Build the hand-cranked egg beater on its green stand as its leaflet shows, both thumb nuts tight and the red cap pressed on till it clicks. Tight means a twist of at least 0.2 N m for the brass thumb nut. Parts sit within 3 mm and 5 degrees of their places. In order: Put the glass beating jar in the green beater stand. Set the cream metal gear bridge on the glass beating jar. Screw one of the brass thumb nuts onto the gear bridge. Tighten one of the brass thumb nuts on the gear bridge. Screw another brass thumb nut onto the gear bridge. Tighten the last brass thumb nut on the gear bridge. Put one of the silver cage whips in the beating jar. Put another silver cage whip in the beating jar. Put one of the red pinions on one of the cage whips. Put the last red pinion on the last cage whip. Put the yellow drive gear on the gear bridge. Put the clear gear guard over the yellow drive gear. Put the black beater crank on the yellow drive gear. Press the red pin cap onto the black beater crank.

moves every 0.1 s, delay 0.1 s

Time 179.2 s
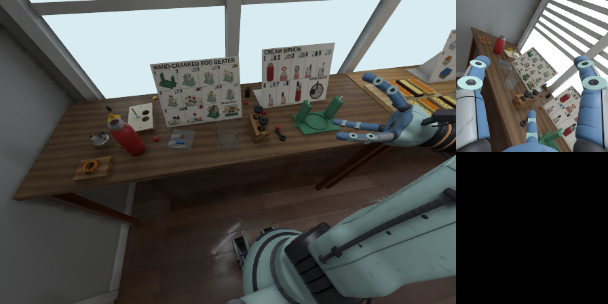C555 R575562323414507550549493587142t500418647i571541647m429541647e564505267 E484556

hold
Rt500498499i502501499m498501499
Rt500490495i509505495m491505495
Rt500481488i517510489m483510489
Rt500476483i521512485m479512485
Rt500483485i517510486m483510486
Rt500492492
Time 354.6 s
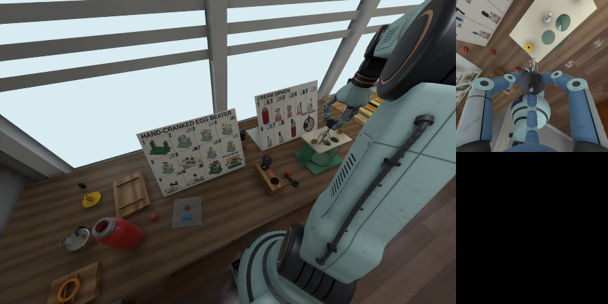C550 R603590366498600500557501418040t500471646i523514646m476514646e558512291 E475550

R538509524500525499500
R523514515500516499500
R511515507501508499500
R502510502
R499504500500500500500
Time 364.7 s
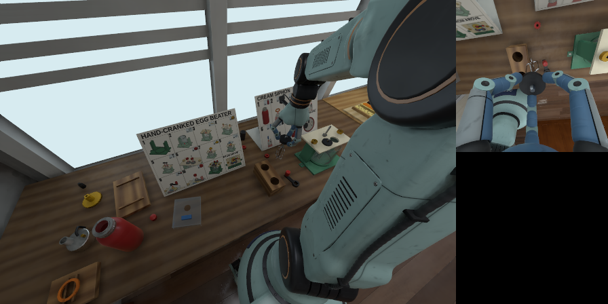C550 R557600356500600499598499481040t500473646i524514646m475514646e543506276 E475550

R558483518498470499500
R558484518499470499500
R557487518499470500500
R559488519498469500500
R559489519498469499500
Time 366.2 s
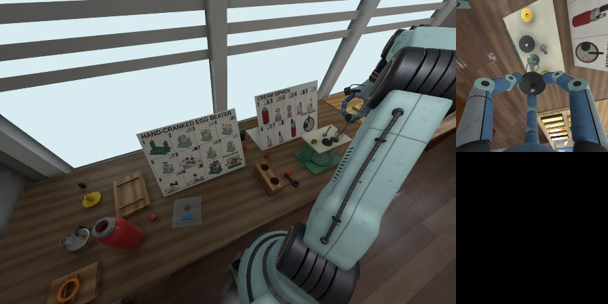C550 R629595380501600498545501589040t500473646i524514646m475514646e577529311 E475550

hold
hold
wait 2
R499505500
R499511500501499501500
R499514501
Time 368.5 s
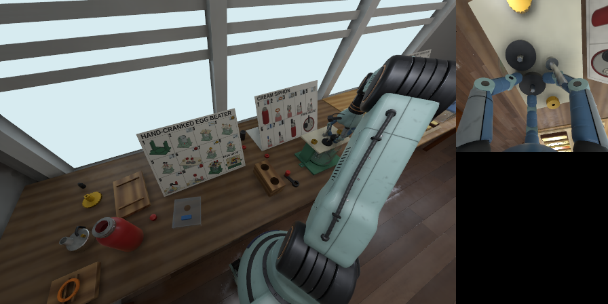C550 R629625380501600500544500590040t500473646i524514646m475514646e579533315 E475550

Rt500499500i501501500m499500500
Rt500497500i503502500m498501500
Rt500497500m498501500
hold
Rm499500499
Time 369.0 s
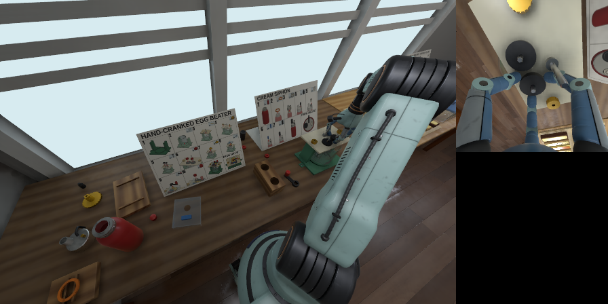C550 R628625380501600500544500590046t500470646i527516646m472516647e579533315 E475550

hold
hold
hold
Rt500499500
Rt500498501i501500501m500501501
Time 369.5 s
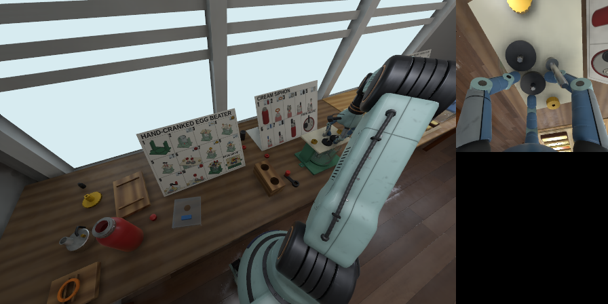C550 R628625380501600500544500590048t500469646i527517646m471516646e579533315 E475550

Rt500498501i502500501
hold
R500495500t500499500
R500484500t500499500
R500473498503499498500
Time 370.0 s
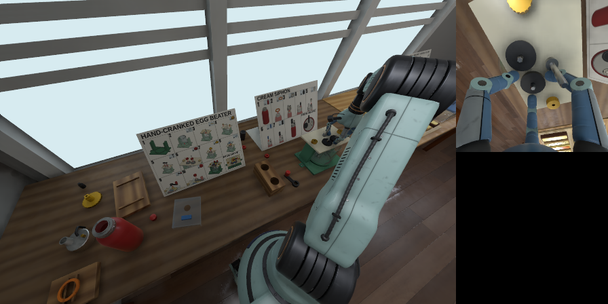C550 R628625380501600500544500590051t500467647i529517647m471517647e579532314 E475550

R498465493510496495500
R491467489516491492500
R480476490520483488500
R466487494521476484500t500505500i496498500m504497500
R451497499518469481500
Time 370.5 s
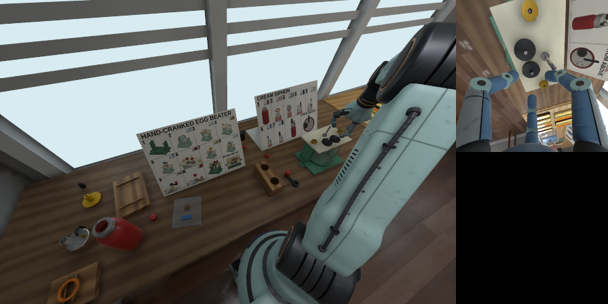C550 R625609378511597522529475592051t500466647i529517647m471517647e568518299 E475550

R443504502513466480500t500505500i495497500m504497500
R442509504506466481500t500505500i496497500m505498500
R443511506500467483500t500502500i498499500m502499500
R443513508496467485500t500505499i494497498m506497498
R442514509494467486500t500502500i498499500m502499500
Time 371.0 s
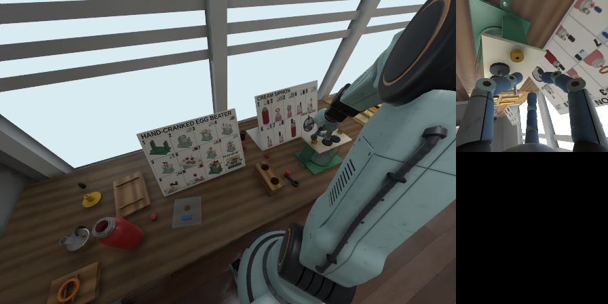C550 R596611380519584550461459583037t500474647i523513647m477513647e551508285 E475550

R442515509493467487500t500505498i494497498m506496498
R443516508492468489500t500500501i500500501m500500501
R444517508492468489500t500499501
R444518508490467490500i502501501
R444520508487467491500
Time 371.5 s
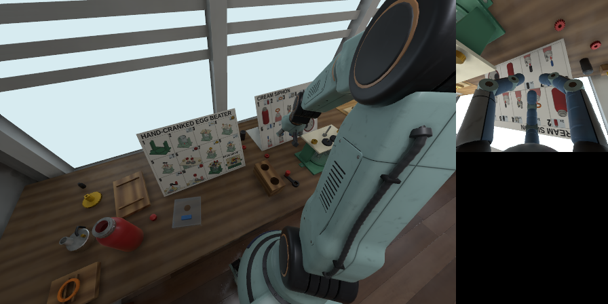C550 R564620384510587548413485546030t500476647i520511646m480511646e545509288 E475550

R444521508483467493500
R446522509479467495500
R451521509477469497500
R459520507478474499500
R469517505482480500500
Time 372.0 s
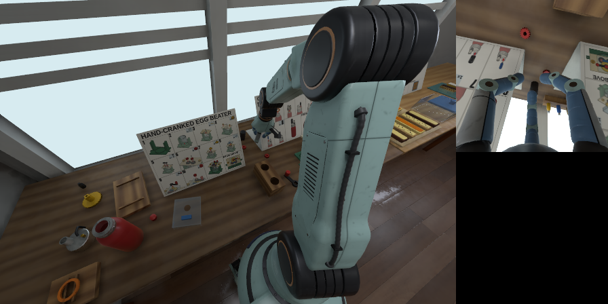C550 R535631387500598520401503488032t500476647i521512647m480512647e538518305 E475550

R480513504488487501500
R488508502493492501500
R495503501497496501500
hold
hold
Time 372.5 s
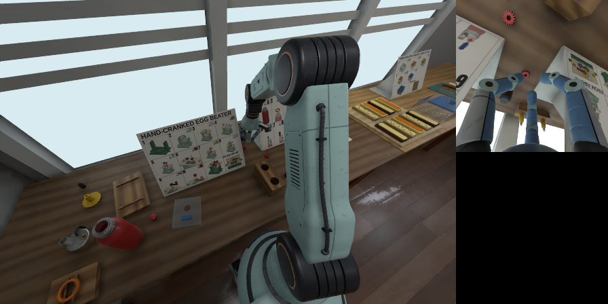C550 R524637388498600499406498465032t500476647i521512647m480512647e534526317 E475550

hold
hold
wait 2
R501507500500501499500
R501514501
R499519507501500499500
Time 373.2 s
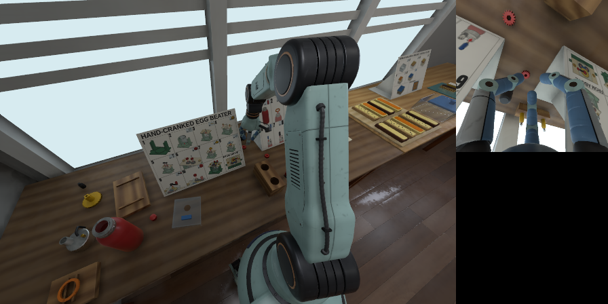C550 R525638388498600499406498466032t500476647i521512647m480512647e534527317 E475550

R496522512
R493524515500500499500
R492523516
R494518513
R496512509
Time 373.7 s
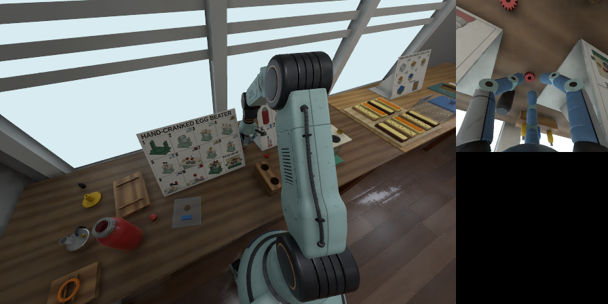C550 R522650394500600499406500466032t500476647i521512647m480512647e532535325 E475550

R498507504
hold
hold
hold
hold
hold
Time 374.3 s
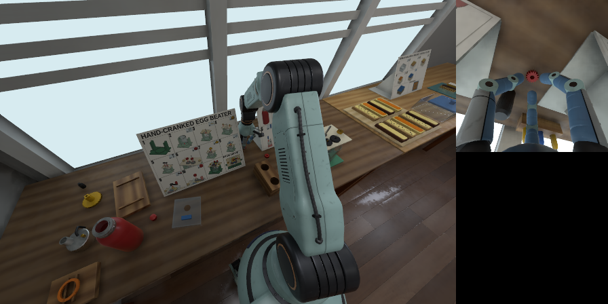C550 R521653397500600500406500466032t500476647i521512647m480512647e531538328 E475550

hold
R499507500500495500500
R499514500501491500500
R499516500501493500500
R500513501500497500500
R500508500
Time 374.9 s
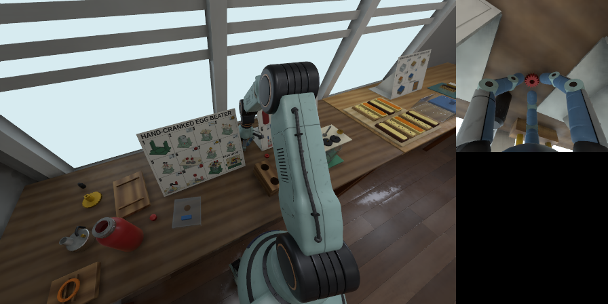C550 R521659397500600500409500458032t500476647i521512647m480512647e530540329 E475550

R500503500
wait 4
R500501500
hold
R500502500t500506500i496497500m504497500
hold
Rt500506500i496498500m505497500
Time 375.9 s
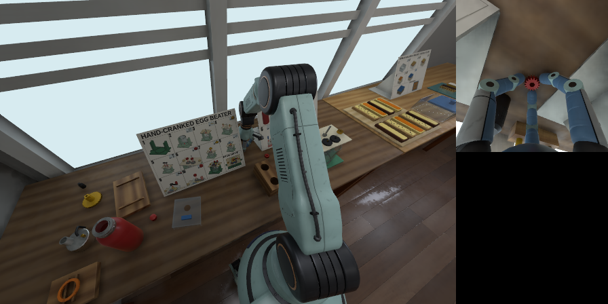C550 R521660397500600500410500457027t500479647i519511647m481511647e530541331 E475550

R500501500t500506500i495498500m505497500
Rt500503500i498499500m502499500
Rt500504498i495497498m505497498
Rt500507496i491495495m509495495
Rt500509496i489494494m511494494
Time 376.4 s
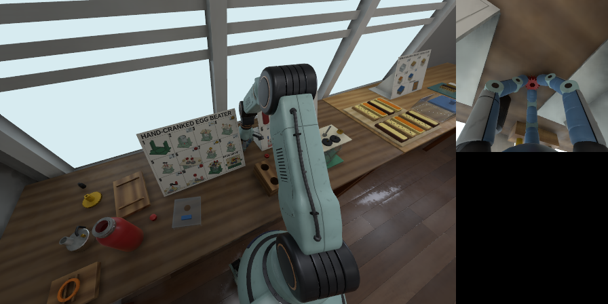C550 R521660397500600500410500457017t500484647i515509647m486508647e530541331 E475550

R500501500
Ri490494495
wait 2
Rt500504499i495497498m505497498
Rt500501500i499500500m501500500
Rt500498500i502501500m498501500
Rt500495500i503502500m496502500
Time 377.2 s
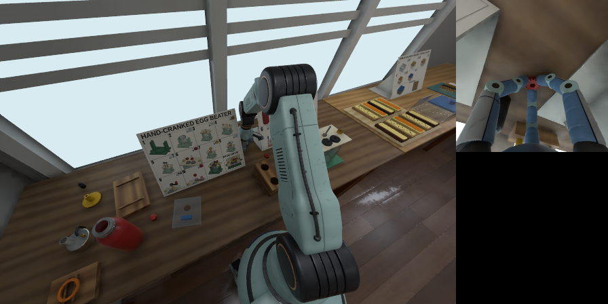C550 R521660397500600500410500457017t500485647i515509647m486508646e530542331 E475550

Rt500490500i508504500m492504500
Rt500489500i509505500m491505500
Rt500490500i509504500m492505500
Rt500493500i507503500m494504500
Ri503501500
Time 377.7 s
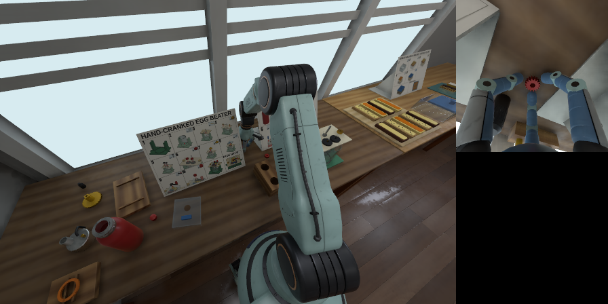C550 R521660397500600500410500457037t500473646i523514646m478513646e530542331 E475550

Rt500504499i495497499m504498499
Rt500509498i490494497m510494497
Rt500511497i488493496m512493496
Rt500507498
R500496500t500495502i505503503m495503503
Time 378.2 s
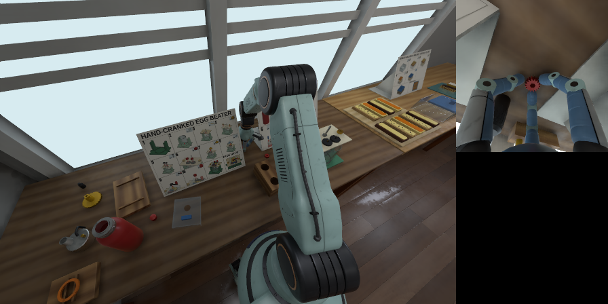C550 R521660397500600500410500457025t500478644i517510644m483510643e530542331 E475550

R500489500t500493503i508505504m491505504
R500484500
R500484500m497502501
R500489500
R500495500
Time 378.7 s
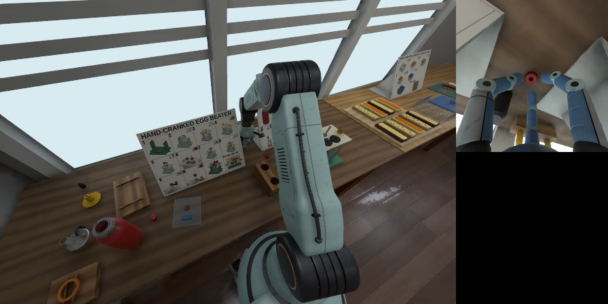C550 R521655397500600500410500457036t500474646i522513646m478513646e531539329 E475550

hold
R500500500
hold
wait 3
R501507500t500502499i498499499m502499499
R501515500t500505499i493496498m506496498
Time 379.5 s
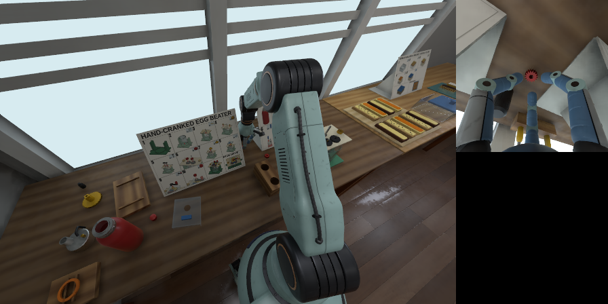C550 R521654397500600500410500457036t500474646i523513647m478513646e531538328 E475550

R501516501t500501500i498499500m501499500
R501513501t500503499i495497498m504497499
R500508500t500500501i500500501m500500501
Rt500499501i502501501m498501501
hold
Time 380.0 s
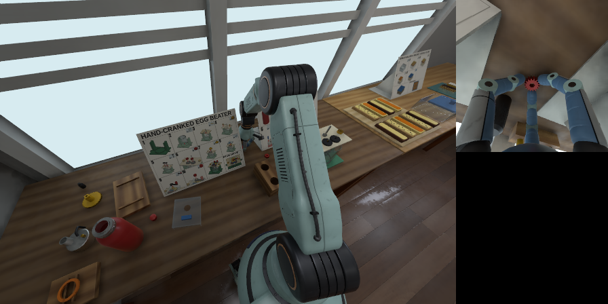C550 R521660397500600500410500457027t500477646i518510646m482511646e530542331 E475550

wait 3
R500501500
R500502500
Rt500504500i496498500m504498500
Rm508495500
Rt500505500m504498500
Rt500505500i496498500m504498500
Rt500505500i496498500m503498500
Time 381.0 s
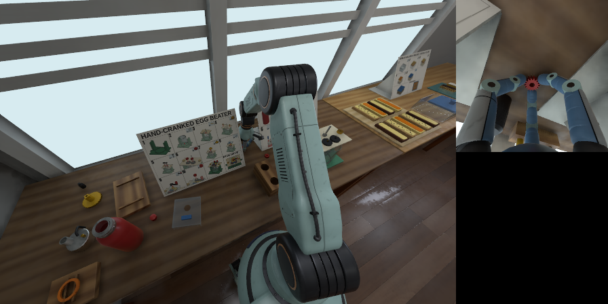C550 R521660397500600500410500457022t500480646i517510646m484509646e530542331 E475550

R500501499i496498500
Rt500502498i497498498m503498498
R500502500t500505497i493496496m508496496
Rt500508496i490494494m511495494
Ri491495495m510495495
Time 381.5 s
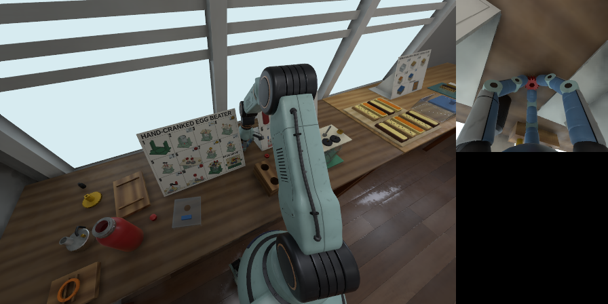C550 R521660397500600500410500457017t500483646i514508646m486508646e530542331 E475550

Rt500507497m509495495
hold
hold
R500493500
R500485499
R502478496
